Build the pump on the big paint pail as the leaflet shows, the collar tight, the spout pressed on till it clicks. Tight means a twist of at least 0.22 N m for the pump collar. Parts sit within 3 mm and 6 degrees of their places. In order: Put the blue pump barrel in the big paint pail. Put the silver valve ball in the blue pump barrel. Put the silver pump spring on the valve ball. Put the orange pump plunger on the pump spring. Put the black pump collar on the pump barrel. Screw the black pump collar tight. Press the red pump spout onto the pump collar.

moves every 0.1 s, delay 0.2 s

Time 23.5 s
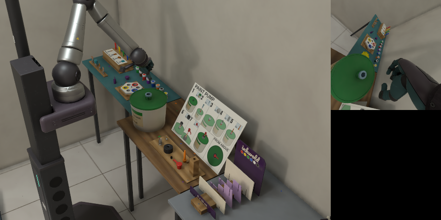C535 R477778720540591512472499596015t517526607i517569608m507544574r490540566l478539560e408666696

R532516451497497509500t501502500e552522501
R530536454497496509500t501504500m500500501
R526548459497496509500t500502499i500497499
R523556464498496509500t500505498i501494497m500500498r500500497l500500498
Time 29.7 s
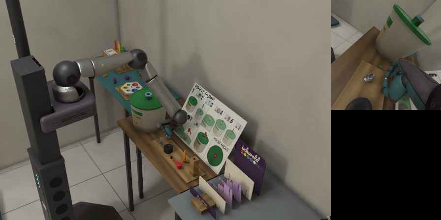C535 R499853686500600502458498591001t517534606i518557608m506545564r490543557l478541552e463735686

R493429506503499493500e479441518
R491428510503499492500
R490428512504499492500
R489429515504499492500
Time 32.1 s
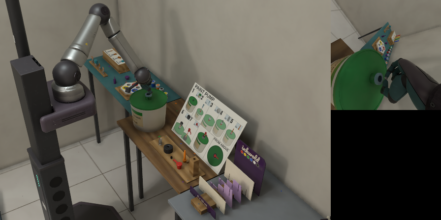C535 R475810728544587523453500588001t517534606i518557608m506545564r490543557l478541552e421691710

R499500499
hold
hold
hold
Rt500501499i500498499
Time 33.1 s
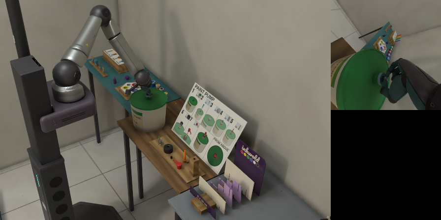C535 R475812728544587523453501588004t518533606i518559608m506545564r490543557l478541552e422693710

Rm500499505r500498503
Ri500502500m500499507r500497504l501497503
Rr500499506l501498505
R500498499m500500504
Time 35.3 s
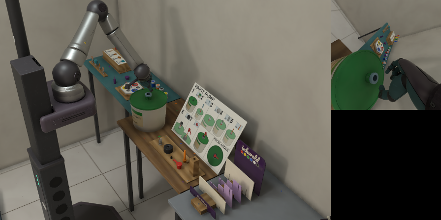C535 R475804728544587523453501588033t518516621i515584624m506544574r491540565l479539559e419686708

Rt497492498
Rt499497499
hold
hold
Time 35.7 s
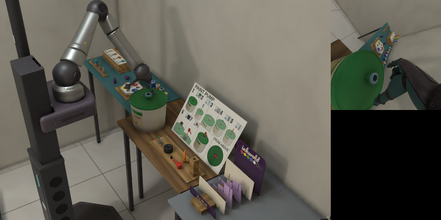C535 R475804728544587523453501588070t515489623i515605624m506544574r491540565l479539559e419686708

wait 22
R500494499t500516502i500483502
R500488498
R502479492501501500500t500513500i500486500e494486493
R504473483501503500500t500508499i500490499e495481489
R509477466501507501500t500510500i500488500e502483488
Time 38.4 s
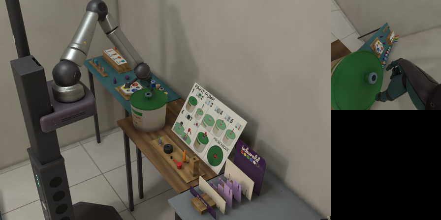C535 R475801728545586523453501588049t515502625i515590626m506544574r491540565l479539559e419685707

R513485451501512501500t500513500i500487500e511488488
R517498440501516501500t500512500i500488500e522499490
R518509436500517501500t500509500i500495500e529508493
R517520437500518501500t500507500i500496500e535519496
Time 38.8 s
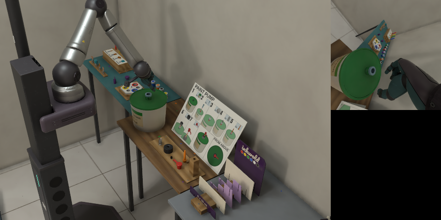C535 R478795717546587520461499592029t515515625i515575625m506544574r491540565l479539559e419679703

R517529439501519501500t500501500i500496500e540529498
R515538444501519501500t500502500i500498500
R514544448501519501500t500503499i500497499
R512551455501518501500t500508499i500494499m500500497r499500498l500501498
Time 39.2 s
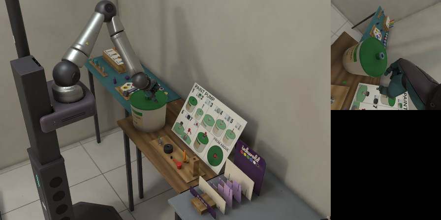C535 R485803694548587510483498599019t515522625i516569625m507544574r491540565l479539559e433687701

R510557462501519500500t500502500i500499500m499500500r499500500l500501500
R508562470501519500500t500505499i500496499m500500499r500500499l500500499
R505564477501518500500t500497501i500504501m500500502r500500502l500500501e527560496
R503560484501515500500i499504501e520557496
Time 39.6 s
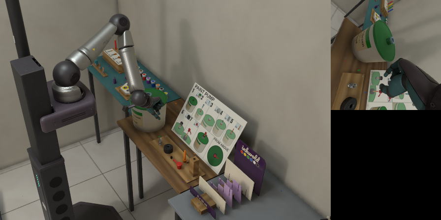C535 R488819682548588502502497600013t515527624i516566625m506543573r490540565l478539558e444699700

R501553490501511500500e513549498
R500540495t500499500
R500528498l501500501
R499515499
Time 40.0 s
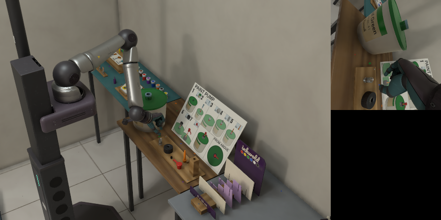C535 R490838677548588495518496598017t515524625i515569626m506543574r490540566l478539559e452718698

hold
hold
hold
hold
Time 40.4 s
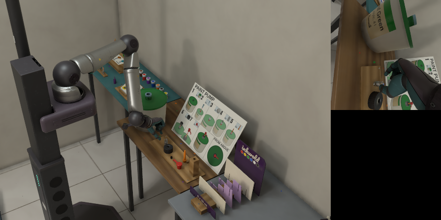C535 R489843677548588495519496598017t515524625i515569626m506543574r490540566l479539560e453724698

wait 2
R503499498500497500500
R505498498500493500500
R509498496500485500500
R511497496500477499500
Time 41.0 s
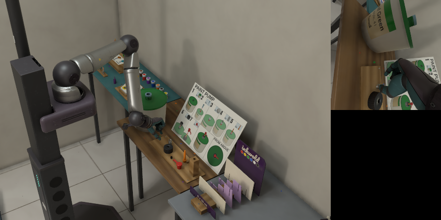C535 R490843677548588495517496598017t515524625i515569626m506543574r490540567l479539560e453724698

R515497494500467499500
R517497493500460499500
R520498492500455500500
R520499491500455500500e512530483
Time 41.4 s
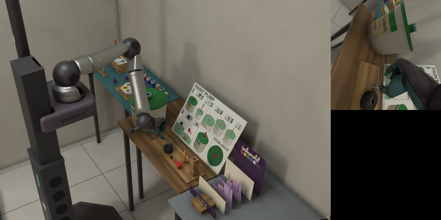C535 R494843676549587508490496599017t515524625i515569626m506543574r490540567l479539560e456727695

R518499492500458500500
R515501493500464500500
R511502495500474500500
R508504496500484500500
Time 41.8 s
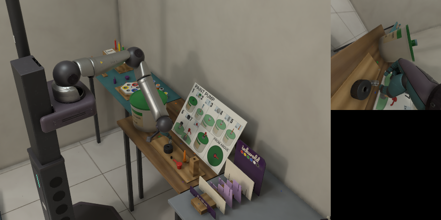C535 R501842675538587532440496580017t515524625i515569626m506543574r490540567l479539560e460738689

R505503498500492500500
hold
hold
hold
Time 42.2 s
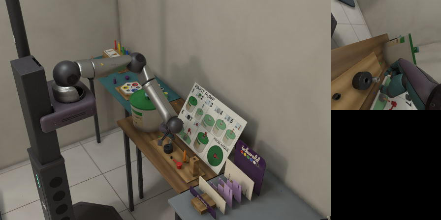C535 R503843674532587537429496571017t515524625i515569626m506543574r490540567l479539560e462742686

R499500499
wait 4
R500500500
hold
hold
hold
R498502500
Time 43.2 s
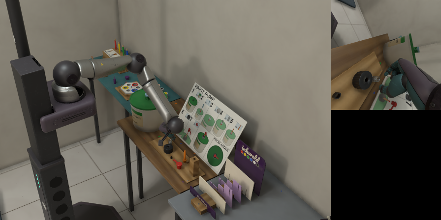C535 R503844674532587537429496570017t515524625i515569626m506543574r490540567l479539560e462742686

R498506500
R497511499501499499500
R498515499
R498515499
R499512499
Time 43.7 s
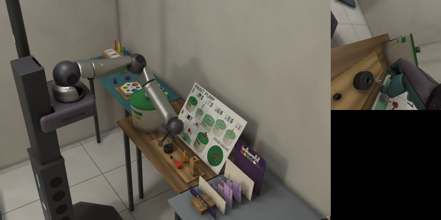C535 R503845674532587537429496570017t515524625i515569626m506543574r490540567l479539560e462743685

R499507499
hold
hold
hold
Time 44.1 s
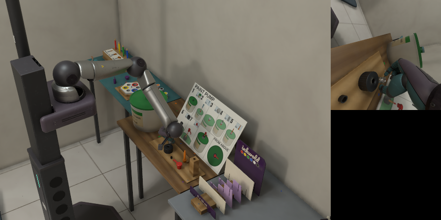C535 R502850674533586538428496570017t515524625i515569626m506543574r490540567l479539560e462746684

hold
Rt500506500i500494500
hold
Rt500505500i500494500
Rt500505500i501494500
Rt500505500i501494500
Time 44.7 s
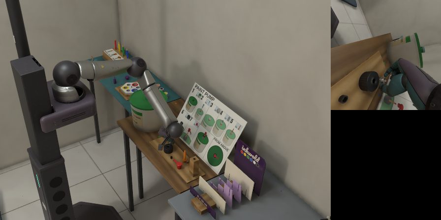C535 R502850674533586538428496570010t515529625i515565626m506543574r490540567l479539560e462746684

Rt500502500
Rt500504498i500495498r500500499l500500499
Rt501509497i501491497m500500497r500500497l500500497
Rt501514496i502488496
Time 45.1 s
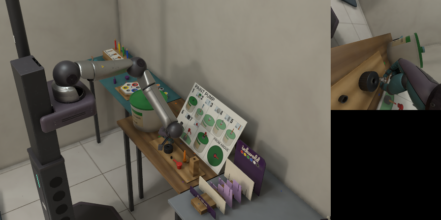C535 R502850674533586538428496570006t515531625i516561626m506543574r490540567l479539560e462746684

Rt501513496m500500497r500500497l501500497
R499497500t501513496i502488496m500500497r500500497
R499492500m500500497r500500497l501501498
R499481500500501500500m500500497r500500497l500500498
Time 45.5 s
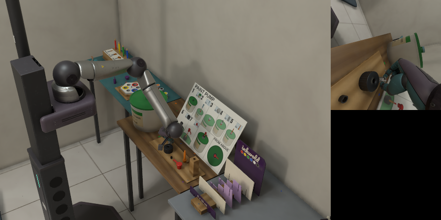C535 R502850674533586538428496570004t515533624i516560626m506544571r490540563l479539557e462746684

R498467502
R495454506500503500500m500500497r500501497l500500498e491468520
R491443514500505500500
R486439522500507500500
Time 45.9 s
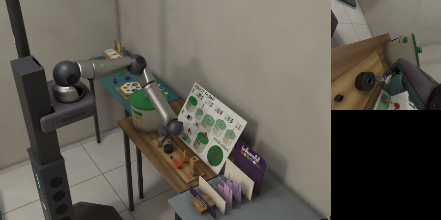C535 R502845674533586538429496570004t515533624i516560626m507544568r490540560l479540554e462743685

R482438530500507500500m500500497r500501498l500501498
R478442536500508500500
R475446541500508500500
R472451546500508501500m500501499r499501499l500501499e451451532
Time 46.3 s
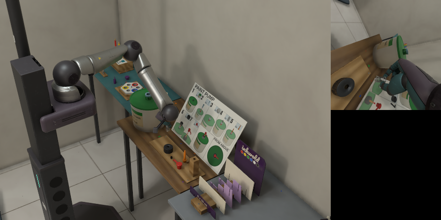C535 R499826681536586536434497575004t515533624i516560626m507544565r490541558l479540552e456727695

R471455549500508501500
R469459552500508500500
R468463554500508500500
R467468555501508500500e437459516
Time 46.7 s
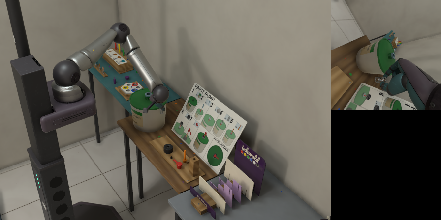C535 R490808697539587531442497581005t515533624i516560626m507545563r490542556l478542551e436706708

R465474557501508500500e436465512
R468484553501507500500e443475509
R472496546501506500500
R480507532
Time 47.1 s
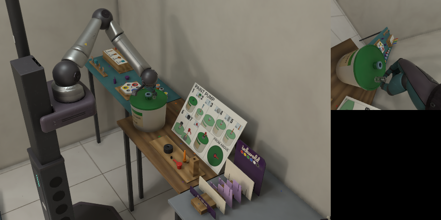C535 R481799713542587528449497586005t515533624i516560626m507545563r490542556l478542551e421696712

R489513518
R495513507
R498508501500500500500
hold
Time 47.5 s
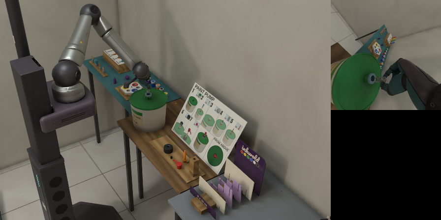C535 R473799726543586526453496588005t515533624i516560626m507545563r490542556l478542551e409693714

hold
hold
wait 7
R501499499499500502500
R502499499497500503500
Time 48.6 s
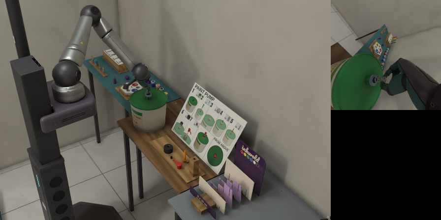C535 R473802727543586526453496588005t515533624i516560626m507545563r490542556l478542551e410695715

R503499500495500507500
R504500501492500510500
R505500501490500512500t502512497r500501500
R506500501490499513500
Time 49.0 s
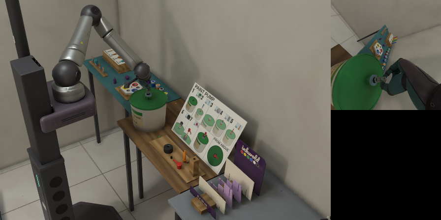C535 R473802727537590522453498588005t515533624i516560626m507545563r490542556l478542551e411694714

R506499501491499512500
R504500500493500509500
R502501500
R501503499498500503500
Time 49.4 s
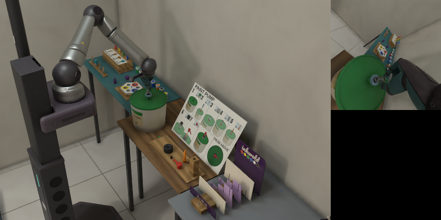C535 R475802727525596513453500588005t516533624i516560626m507545563r490543556l478542550e413694713

R501504500
R502503500500500500500
R502502500
R501501499501500497500e497504503
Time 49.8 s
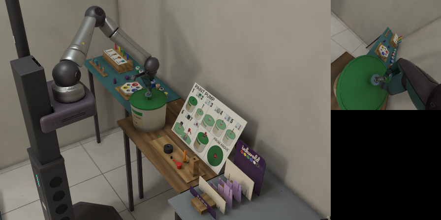C535 R475803728522597510453501588005t516533624i516560626m507545563r490543556l478542550e415695713

R498501498503500495500e494503503
R496502497505500491500
R494504496507500488500
R493504495508500486500
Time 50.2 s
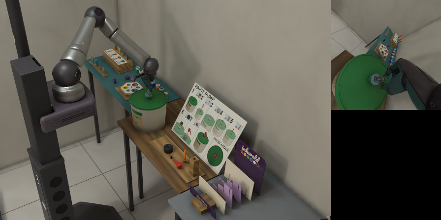C535 R475804728525596512453501588005t516533624i516560626m507545563r490543556l478542550e414696714

R493505494507500486500
R494506494506500487500
R496508496505500491500
R497508497
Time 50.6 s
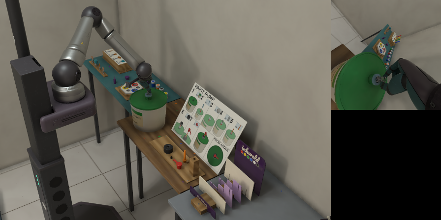C535 R474805727539590520453501588005t516533624i516560626m507545563r490543556l478542550e411696715

R499506498
hold
hold
hold
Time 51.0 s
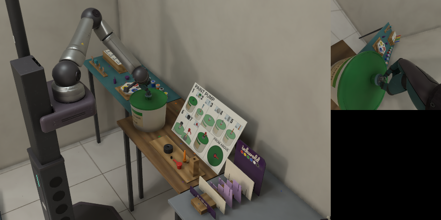C535 R473808727545587523453501588005t516533624i516560626m507545563r490543556l478542550e410698716

hold
Rt500508497i501491497
Rt500502499i500497499
Rt500499500i500501500
Rt500497500i499504500
Rt500495500i499506500m500500501
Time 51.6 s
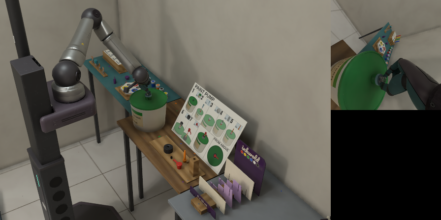C535 R473808727545587523453501588007t516531624i515561626m507545563r490543556l478542550e410699716

Rt500495500i500506500m500501504r500500503l500499501
Rt499497500i500503500m500500505r500499504l501498505
Rt499500500m500499504r500498507l501497505
Rm500497505r500499504l501499506
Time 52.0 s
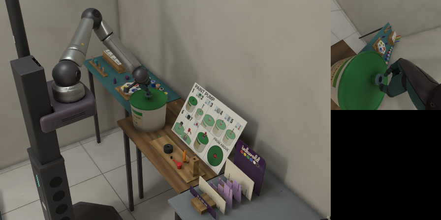C535 R473808727545587523453501588015t516527624i515567626m507545565r490543558l478541551e410699716

Rm500498505r500501503
R500498499r500500502l500501503
R500494499l500500502
R500488497m499501502r500499501
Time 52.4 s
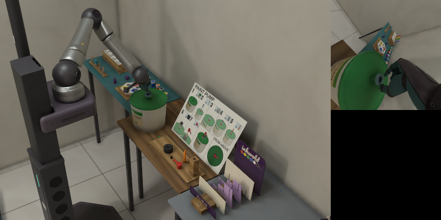C535 R473808727545587523453501588013t515527624i515568626m507542572r490542563l479539558e410699716

R503483492500501500500r500499501
R508480484500502500500
R516485470501506500500r500499501e512494495
R524492458501511500500e521501495
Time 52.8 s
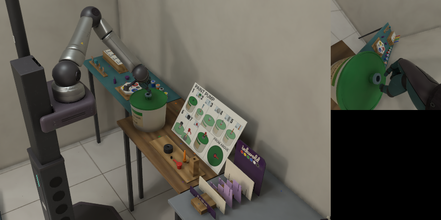C535 R474804725545587522454501589013t515527624i515568626m506543574r490541565l478539559e410695715

R529501448502516500500e530509495
R532507443502519500500
R532512440502521500500
R533514440502522500500
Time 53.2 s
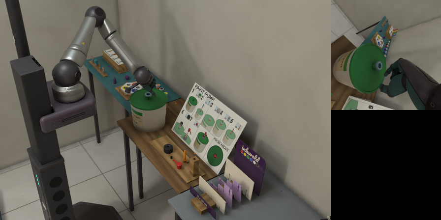C535 R483803710548586517468500595013t515527624i515568626m506543574r490540566l478539559e418697713

R533516440502522500500e543521488
R533517441502522500500e542523486
R532519441502522500500e542525484
R532521441502522499500
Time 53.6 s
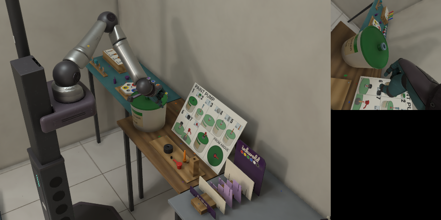C535 R494808690550586507492497600013t515527624i515568626m506543574r490540566l478539559e433703709

R532522442502522499500
R532523442502522499500
R532524443502522499500e537526475
R531526444501522499500
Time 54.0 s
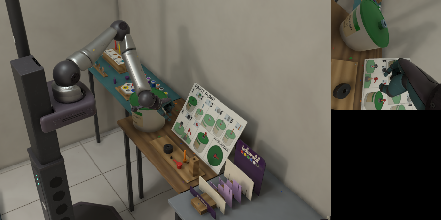C535 R503814674551586497514495599013t515527624i515568626m506543574r490540566l478539559e443709704

R530528445501521499500
R529530447501520498500
R525532454501516498500
R520531463501511499500
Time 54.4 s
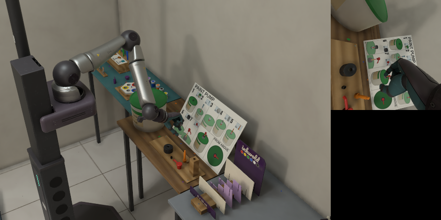C535 R515824653549586485540493592013t515527624i515568626m506543574r490540566l478539559e458719692

R512526476
R506520487500503500500
Re502512497
R500505499
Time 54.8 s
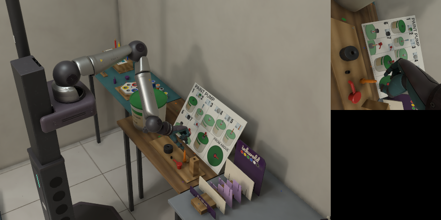C535 R520833643548586481548492587013t515527624i515568626m506543574r490540566l478539559e463726686

hold
hold
hold
hold
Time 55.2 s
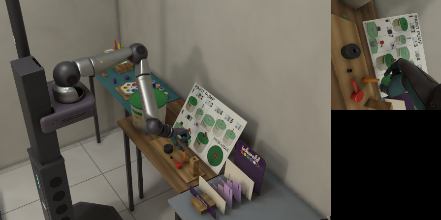C535 R520835643548585480549492587013t515527624i515568626m506543574r490540566l478539559e464729685

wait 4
R499500500
hold
hold
hold
R499502499t500501500i500498500
R499505499t501506499i501493499m500500499r500500499l501500499
R499511499501500499500t500501500i500498500m500500501r500500501l501500500
R499515500m500500501r500500501
R499514500t499499500i499501500
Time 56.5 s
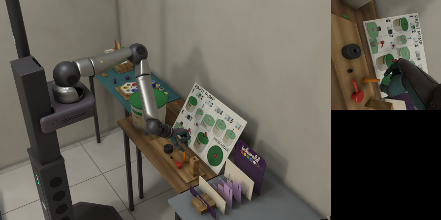C535 R520836643548585481549492587011t515529624i515565626m506543573r490540566l479539559e464730685

R499511500500500500500
hold
hold
R500501499
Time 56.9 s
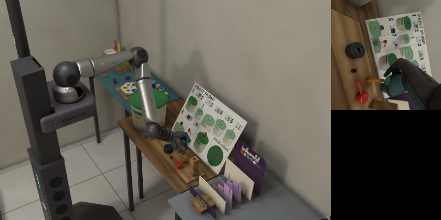C535 R520840643549585481549492587010t515529624i515565625m506543574r490540566l479539559e465733684

hold
hold
hold
Rt500504500i500495500
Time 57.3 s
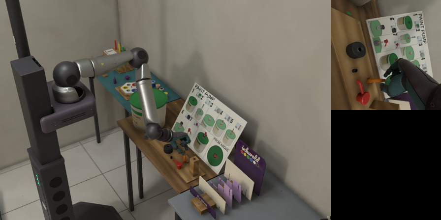C535 R520841643549585481549492587009t515529624i515564625m506543574r490540566l479539559e465734684

hold
Rt500504500i500495500
Rt500503500i500495500
Rt500503500i501495500
R499499500t500503500i501494500
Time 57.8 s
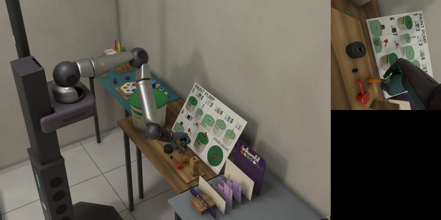C535 R520841643549585481549492587003t515533624i516560626m506543574r490540566l479539559e465734683

Rt500504501i501494500
Rt500502499i500496498r500500499
Rt501507497i501493496m500500498r500501498l500500498
Rt502512495i502489495m500500497r500500497
